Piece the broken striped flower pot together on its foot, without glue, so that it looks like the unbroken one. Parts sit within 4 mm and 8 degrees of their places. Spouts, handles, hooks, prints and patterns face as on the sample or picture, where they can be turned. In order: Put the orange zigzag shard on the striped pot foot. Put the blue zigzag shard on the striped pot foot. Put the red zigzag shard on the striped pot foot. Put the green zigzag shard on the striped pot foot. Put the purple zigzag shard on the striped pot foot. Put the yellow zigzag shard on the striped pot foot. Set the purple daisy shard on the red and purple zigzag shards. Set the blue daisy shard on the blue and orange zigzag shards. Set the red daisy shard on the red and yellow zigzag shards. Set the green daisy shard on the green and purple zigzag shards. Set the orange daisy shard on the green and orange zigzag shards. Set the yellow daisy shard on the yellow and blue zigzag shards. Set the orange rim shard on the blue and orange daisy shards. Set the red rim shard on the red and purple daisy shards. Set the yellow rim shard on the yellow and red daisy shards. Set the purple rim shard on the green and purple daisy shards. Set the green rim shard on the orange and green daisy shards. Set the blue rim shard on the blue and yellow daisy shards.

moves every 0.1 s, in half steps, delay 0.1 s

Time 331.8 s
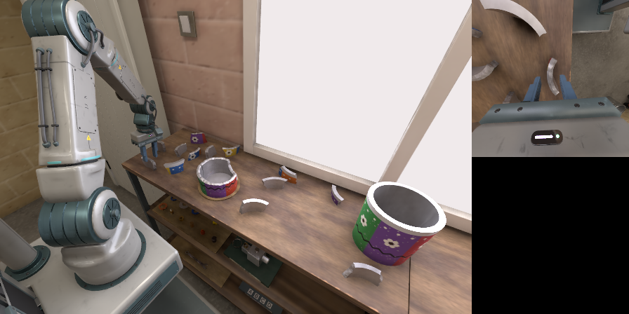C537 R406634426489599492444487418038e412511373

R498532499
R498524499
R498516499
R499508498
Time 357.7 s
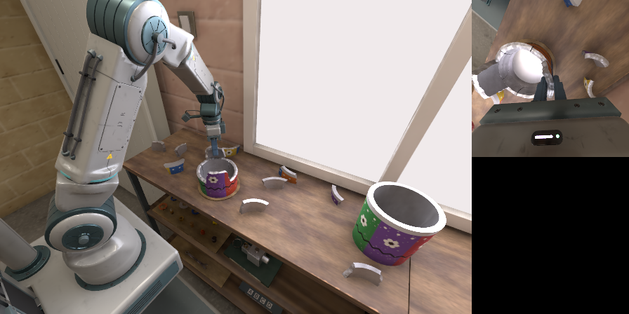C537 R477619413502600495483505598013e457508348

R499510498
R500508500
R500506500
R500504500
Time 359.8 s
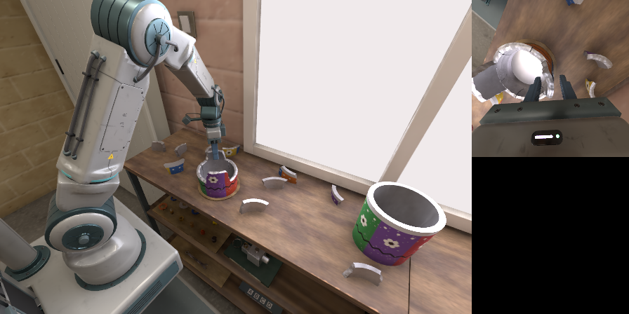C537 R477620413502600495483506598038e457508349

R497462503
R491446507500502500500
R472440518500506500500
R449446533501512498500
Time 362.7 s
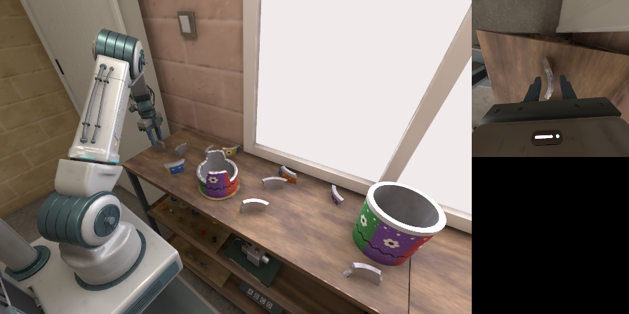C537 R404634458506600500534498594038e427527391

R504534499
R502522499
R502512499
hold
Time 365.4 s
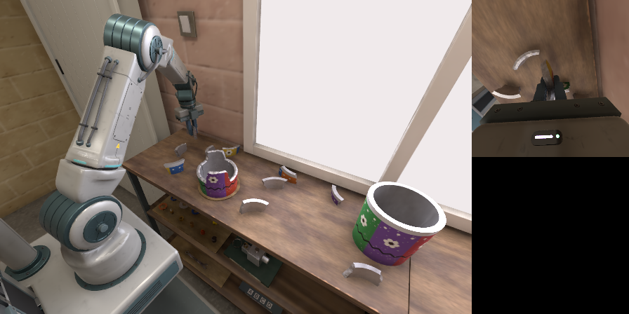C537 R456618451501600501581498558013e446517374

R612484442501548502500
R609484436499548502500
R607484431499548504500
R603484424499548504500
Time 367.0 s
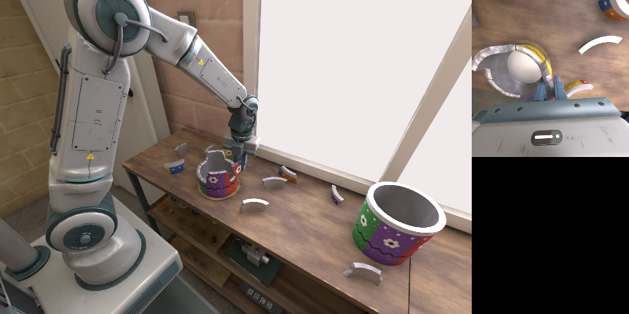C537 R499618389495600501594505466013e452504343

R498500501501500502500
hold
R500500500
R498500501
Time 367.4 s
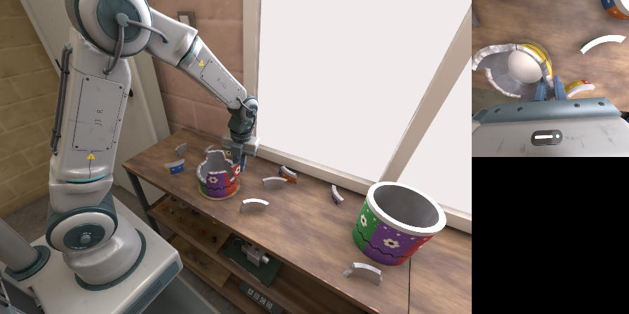C537 R499618389495600502594506465013e452504343

R492500502
R488502503500498500500
R488504503
R490504503
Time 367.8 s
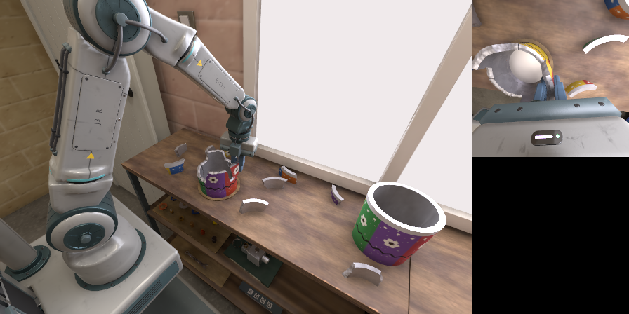C537 R498619389495600502594506466013e452504343

R493504504
R492506502
R494508502
R494508502
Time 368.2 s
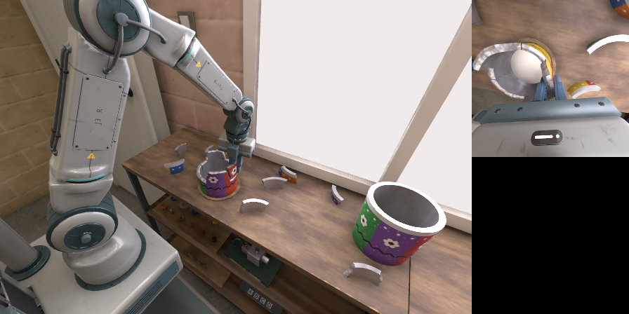C537 R496620390495600502594506466013e451504343

R496508501
R498510501
R498510501
R498508501
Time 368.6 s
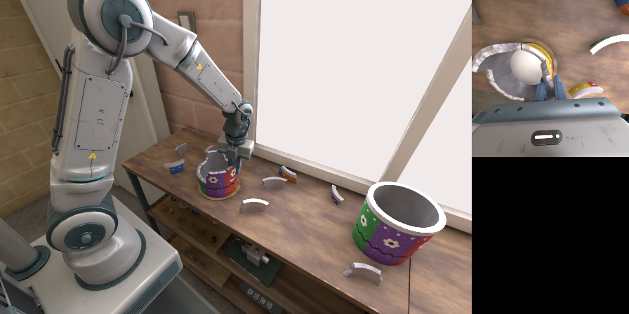C537 R495622390494600502594506466013e452504344

R500506500
hold
R500500500
hold
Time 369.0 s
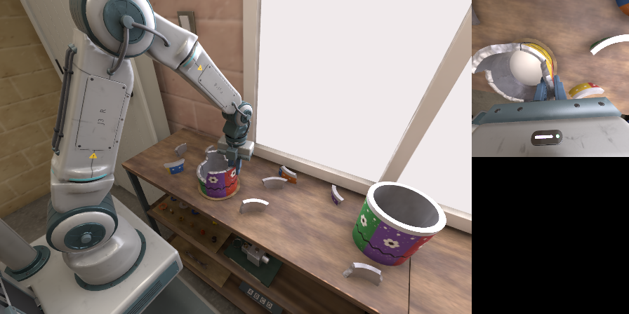C537 R495623390495600502594506466013e453504345

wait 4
R500500500500500500525
hold
hold
hold
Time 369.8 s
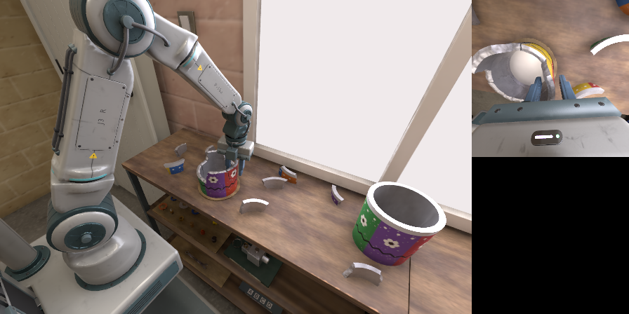C537 R495623390495600502594506466038e453504345

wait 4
R500498500
R500492500
R500482500
R502468499
R502450499
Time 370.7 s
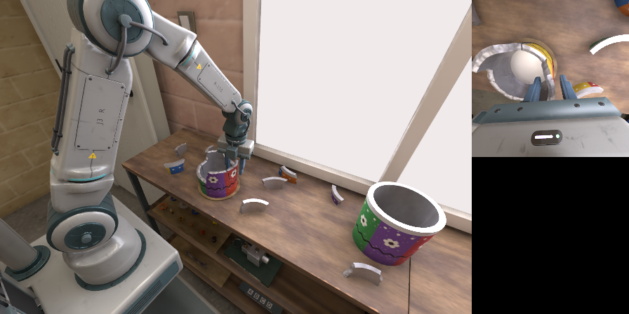C537 R495620390495600502594506466038e451503343

R497436505
R494426514
R484438533498500499500
R473462551496502499500
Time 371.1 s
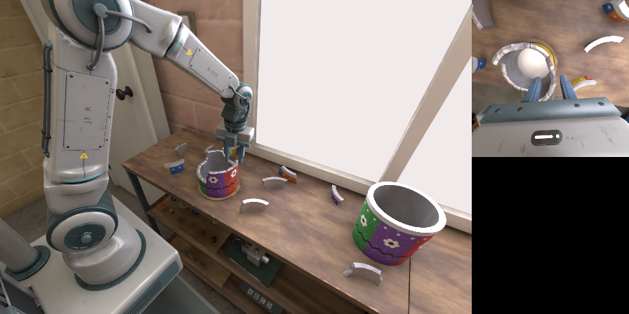C537 R495606392495600502594505466038e444500340

R460490571495504497500
R451514584495504497500
R447530594493504496500
R446538598493504496500
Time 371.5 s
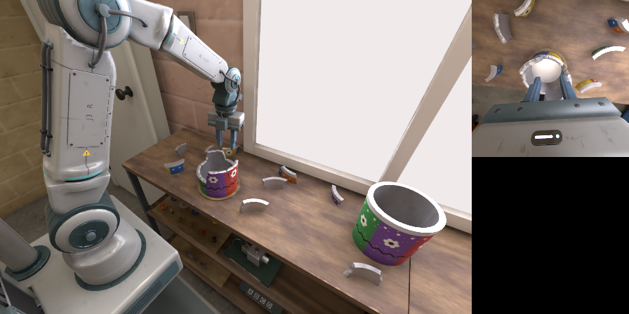C537 R485605408497600498593502464038e445503349

R444542599495504497500
R444544597495504497500
R448546589495504495500
R453548584495504495500
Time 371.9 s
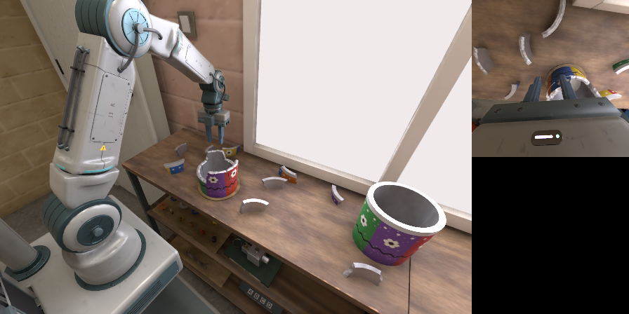C537 R474614429499600493592498461038e445511366

R462548566497504497500
R472548549
R481538530500502500500
R490528515
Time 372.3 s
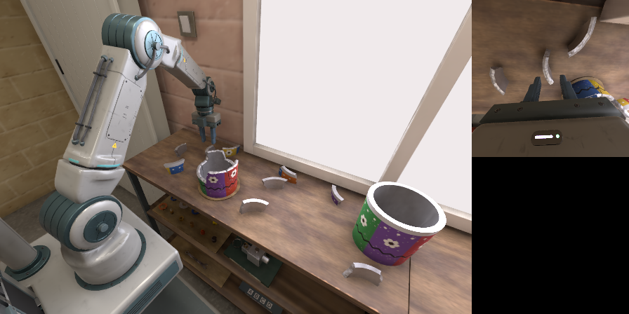C537 R466625442501600490591495459038e445519377

R497516505500500500500
R500506500
hold
hold
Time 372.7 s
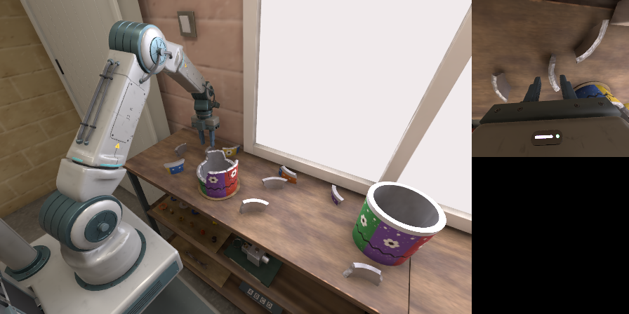C537 R466627443501600490591495458038e445520379

R502508499
R504516501499500498500
R506532500
R504542499
R503546497
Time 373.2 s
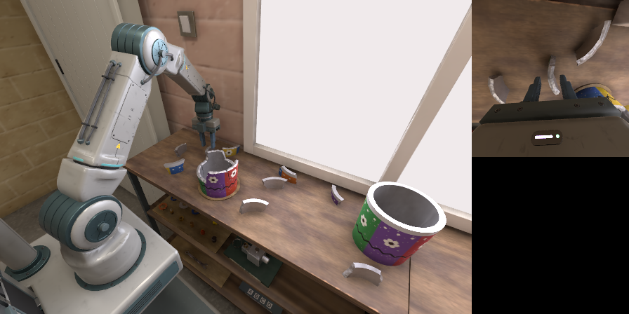C537 R466632443502599490591494459038e446523381

R503540497
R501530498
R501520498
R499508498
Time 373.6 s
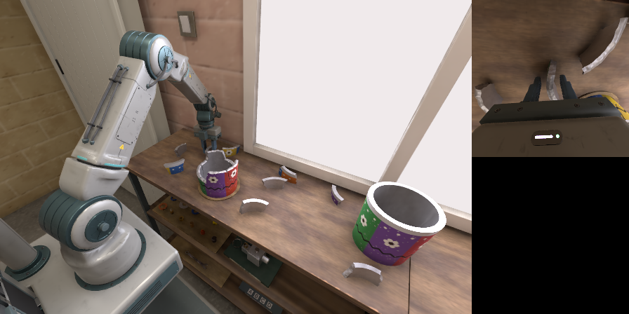C537 R467640442502599490591494459038e447526384

R499502498
hold
hold
R500500500500500500462
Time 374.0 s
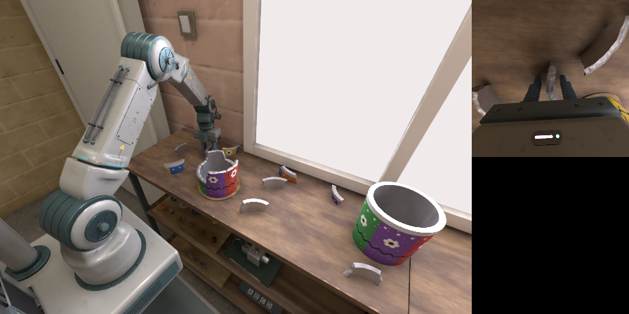C537 R467641442502599490591494459038e447526384

hold
hold
hold
R500498500
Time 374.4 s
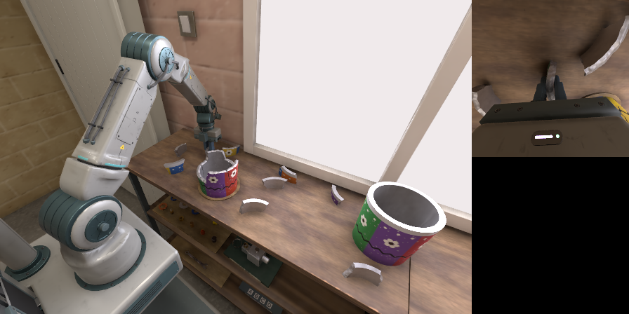C537 R467641442502599490591494459013e447526384

R500496500
R500488500
R499478496500498500500
R493470483502492499500
R486466466502482501500
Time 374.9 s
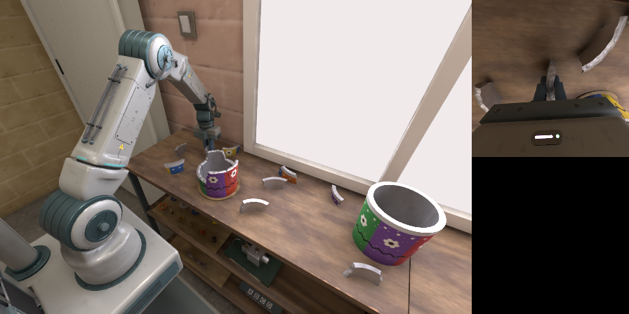C537 R466637441502600490592494461013e446523381

R478462444502470501500
R469460428503462503500
R459450414505454503500
R453438407504450501500
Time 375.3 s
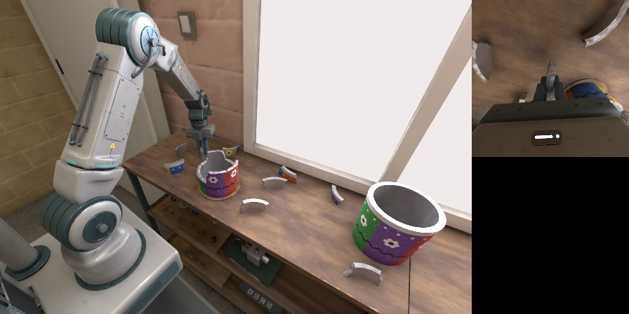C537 R460628427503600494599496486013e443511367

R453428405504450501500
R457426406502450501500
R473434404502450501500
R490450403502450499500
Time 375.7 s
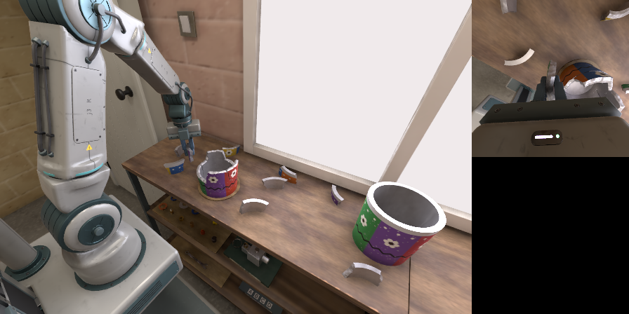C537 R452615409504600498598496519013e435500349

R514476403504450499500
R536502407504454499500
R548520425502462499500
R545526446501470498500
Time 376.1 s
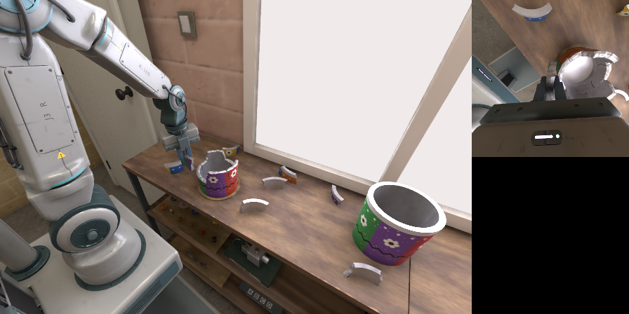C537 R457613387505600503584494553013e424494329

R533524470499482498500
R521520486500492500500
R510512497500496500500
hold
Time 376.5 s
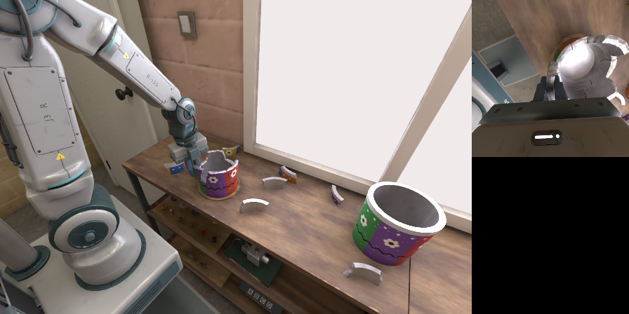C537 R463617383505600504579494561013e427495331

R500498500
hold
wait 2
R502500501
R505500503
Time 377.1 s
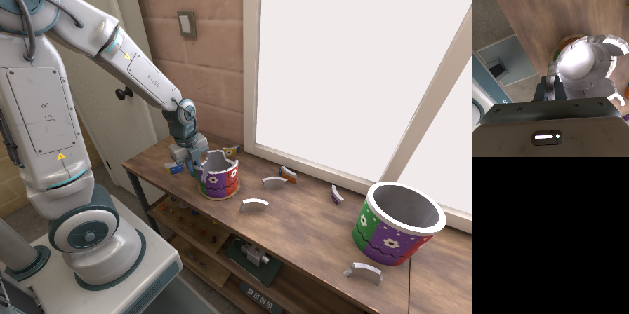C537 R462617383505600504579494561013e427495331

R508502506
R508504506
R508504506
R508504506
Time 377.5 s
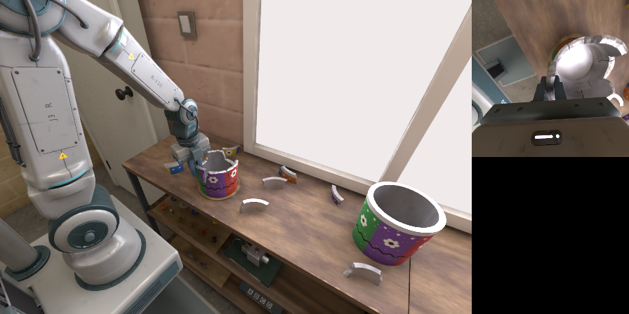C537 R464618384505600503579494561013e429495332

R508504506
R507506504
R505508503
R503510503
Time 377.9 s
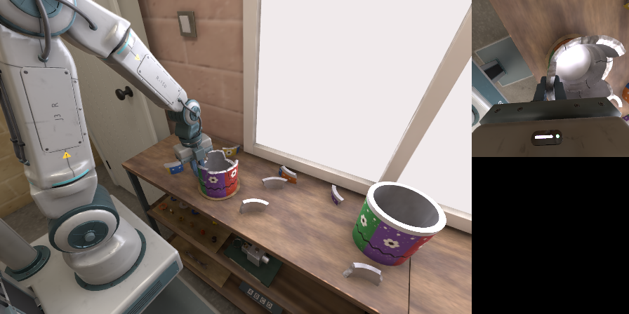C537 R466619385505600503579494561013e431496334

R503510503
R502510501
R500510500
R500508500
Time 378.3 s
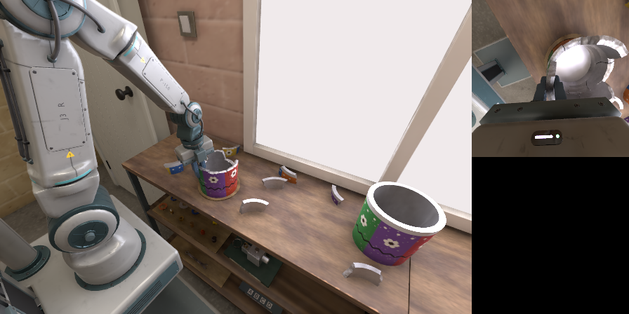C537 R466622386505600503579494561013e433496336

R500504500
hold
R500500500
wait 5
R500500500500500500525
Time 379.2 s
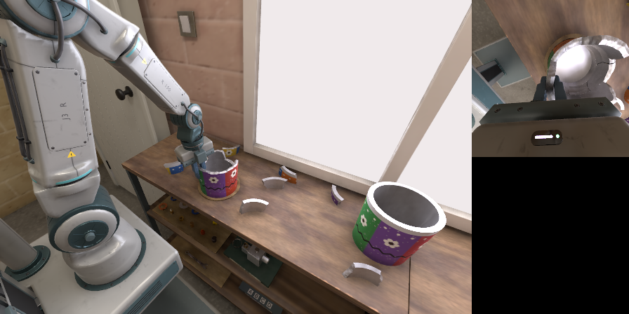C537 R466622386505600504579493561013e433497336

hold
hold
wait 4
R500498500
R499492498
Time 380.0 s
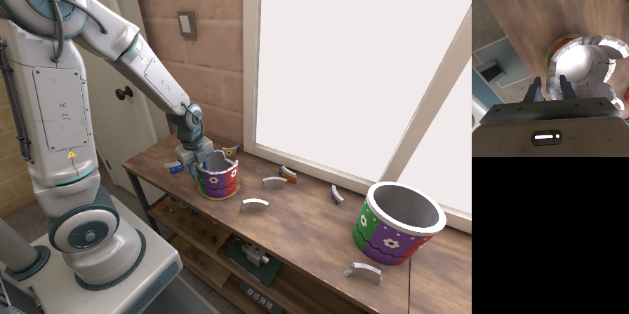C537 R466622386505600504579494561038e433496336

R499484498
R498468501
R496452501500502500500
R491446511500506500500
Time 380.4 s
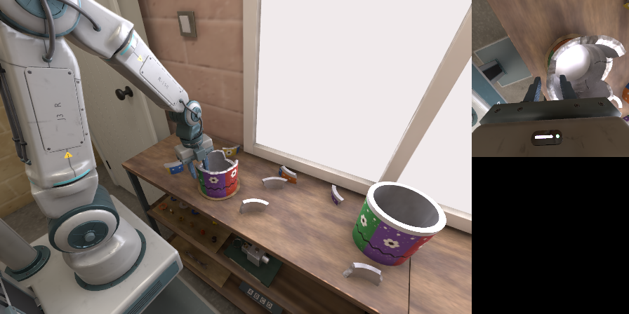C537 R466617386506600504579493561038e428495332

R482454526500512500500
R472472549498522501500
R462488571496534499500
R454504588496542499500
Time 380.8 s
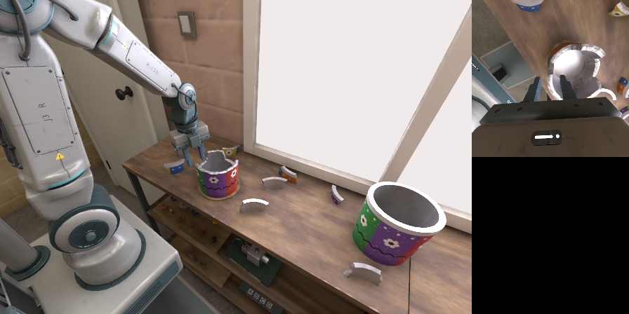C537 R462609391506600503584493553038e426495331

R447516602498548499500
R443524607497552497500
R439528610497552497500
R441532608499552496500
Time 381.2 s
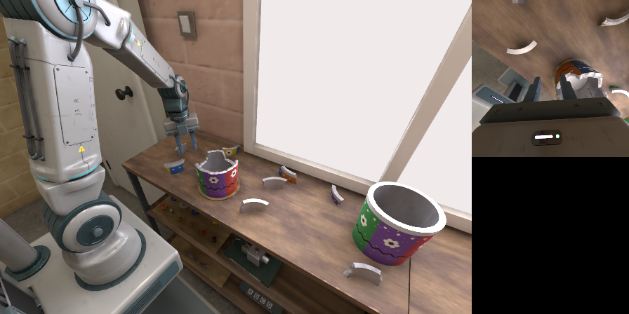C537 R450612415508600497598493518038e433501351

R443536607499552496500
R445542602498550494500
R448546597500546494500
R455546583501540496500
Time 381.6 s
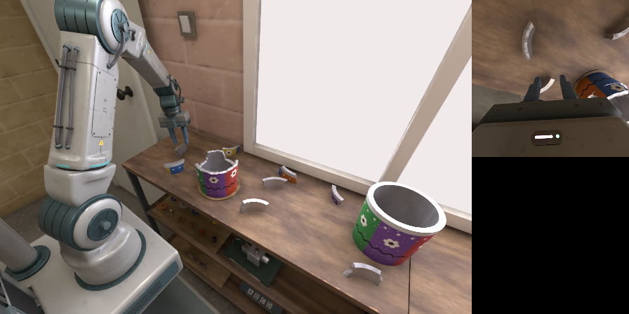C537 R437620437509599492598489482038e431512373

R464544566501534496500
R475538546501524498500
R485528529501514498500
R494516514
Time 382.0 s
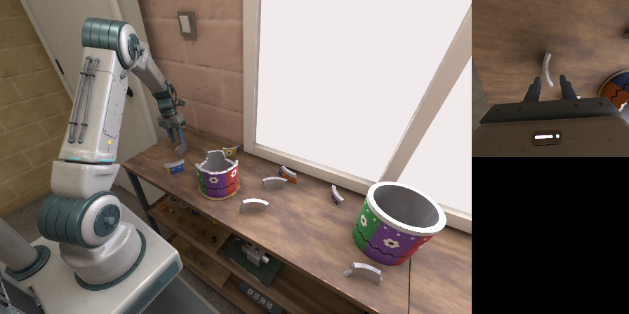C537 R430629450510599490591487461038e428521385

R499506504500502500500
R500500500
hold
hold
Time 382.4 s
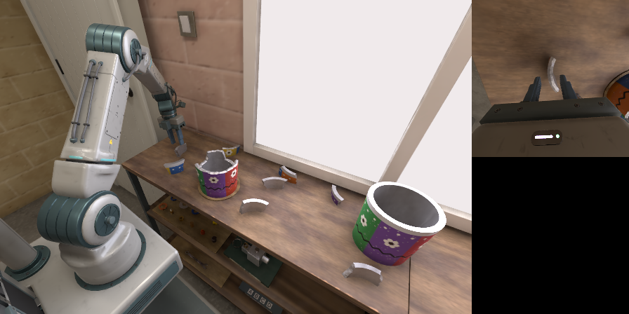C537 R430630451510599490590487459038e428522385

R502504501
R505512503
R507526502500502500500
R506534500
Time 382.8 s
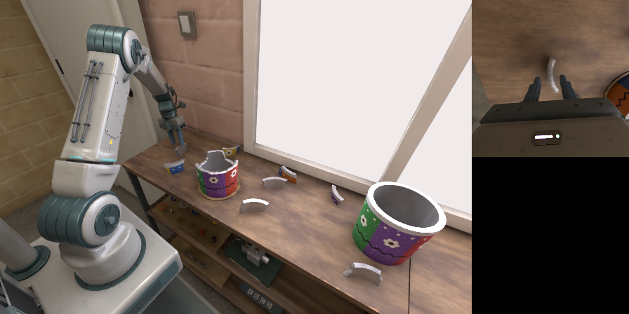C537 R431632452510599490590487459038e428523387

R506536498
R503532497
R503524497
R501516498
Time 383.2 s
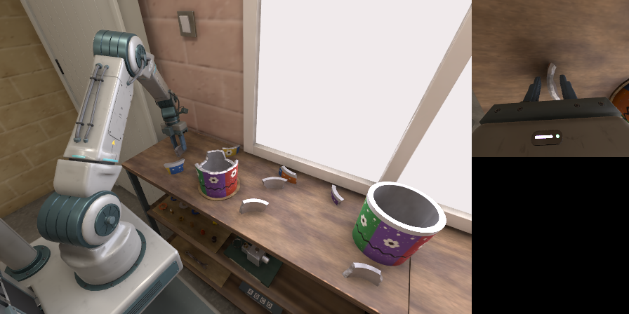C537 R431639451510599490590487458038e429526389

hold
hold
R502500499
hold
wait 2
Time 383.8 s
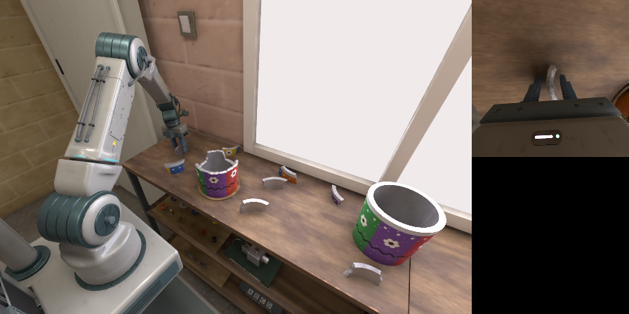C537 R432641451510599490590487458038e429526390

R500500500500500500462
hold
hold
R500498500
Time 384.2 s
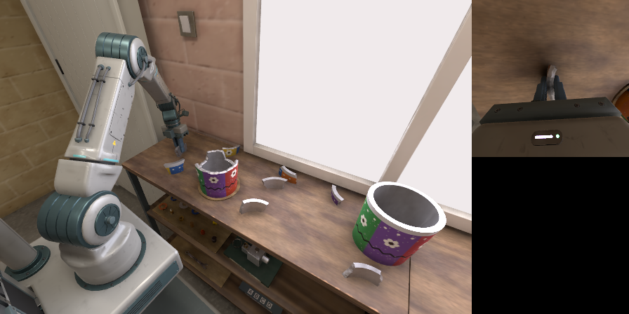C537 R432641451510599490590487458013e429527390

hold
R500496500
R500488500
R503480497
R514470492
R528464482
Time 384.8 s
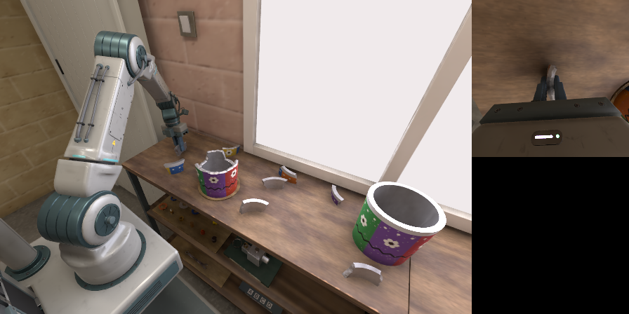C537 R432638451510599490590487458013e429524388

R549464468502498501500
R564464453503498503500
R572460436503498503500
R572454422503498503500
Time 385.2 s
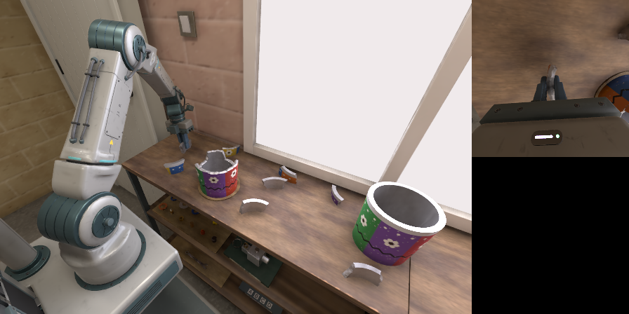C537 R443630443509599492591489459013e435516377

R562450408505498503500
R551450401505498503500
R534454399
R523458402502498501500
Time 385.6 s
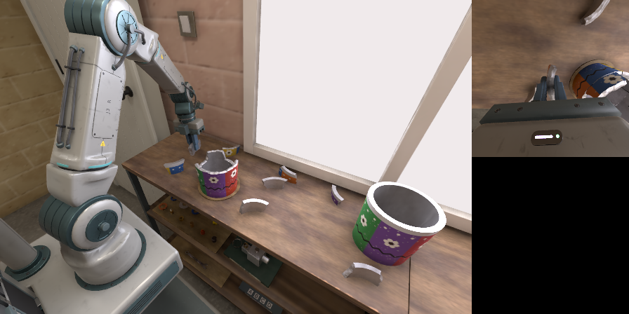C537 R455622426507600496591492460013e437507363

R514470415
R510482431501498502500
R509496456
R510504475
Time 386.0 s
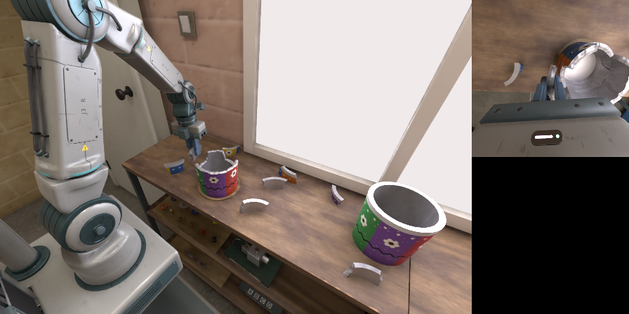C537 R459615407506600497592494461013e433499345

R507506488
hold
hold
hold
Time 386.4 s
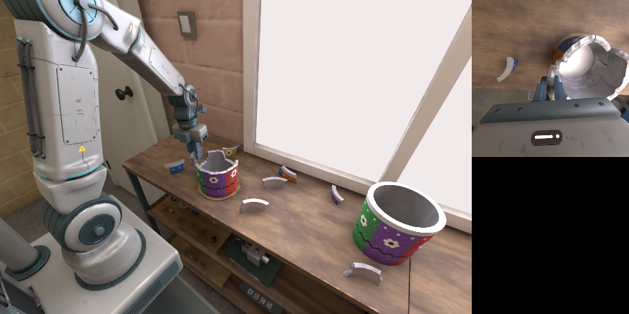C537 R460616404506600497592493461013e433499345

R502500499
R506500498
R510500497
R510502497
R508502498
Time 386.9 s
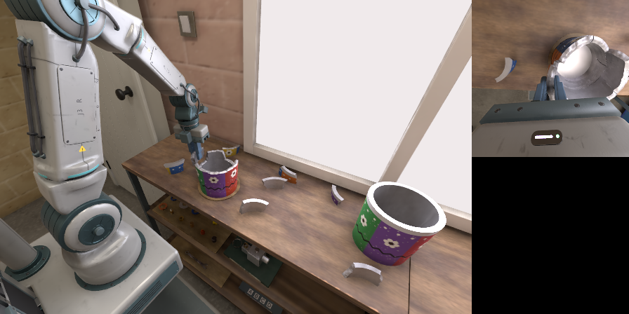C537 R461616404506600497592493461013e433499345

R508504498
R508504498
R507504496
R507506496502502499500
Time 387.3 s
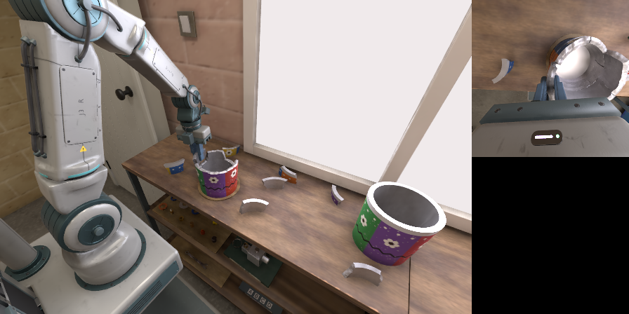C537 R463617403506600497592493461013e434499346

R506506498
R506508498
R504508499
R501510498
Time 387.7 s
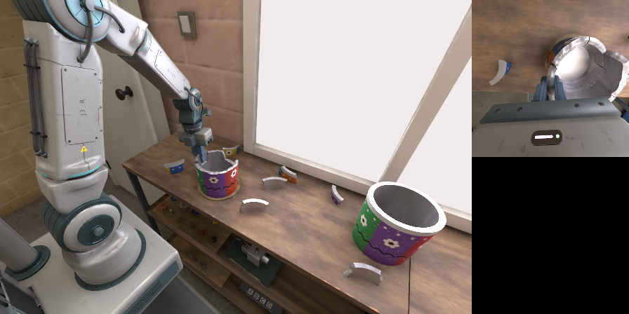C537 R464619403506600498592494461013e435500346

R502510499
R502508499
R500506500
R499504498
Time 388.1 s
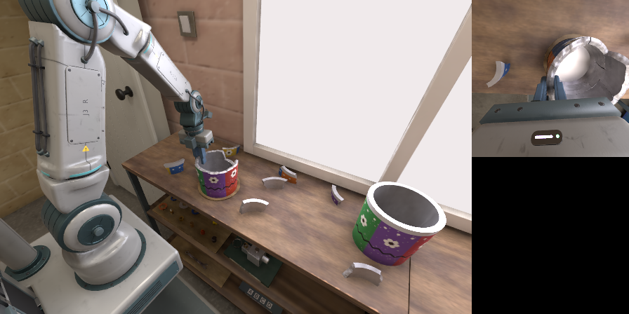C537 R464621403506600498592494461013e436500347

R500498500
hold
hold
R499500498
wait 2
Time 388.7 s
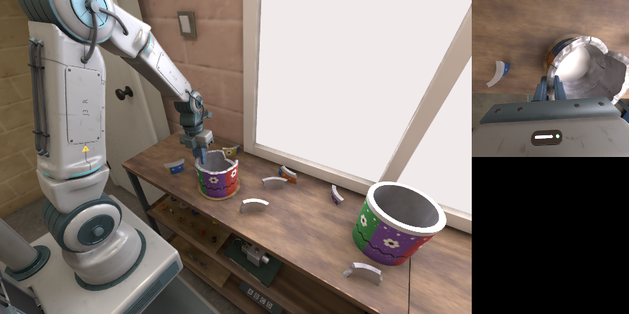C537 R464621403506600498592494461013e436500347

R500500500500500500525
hold
hold
hold
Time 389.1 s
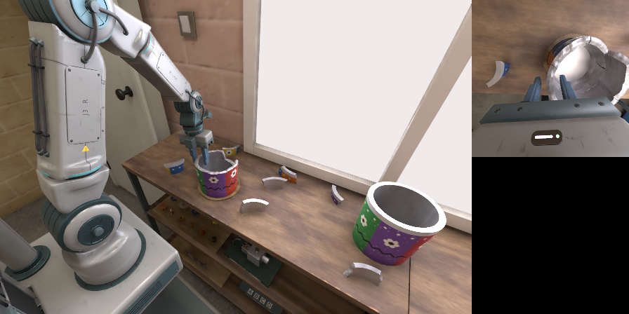C537 R464621403506600498592494461038e436500347

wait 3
R500498500
R500494500
R500488500
R498478501
R499462504
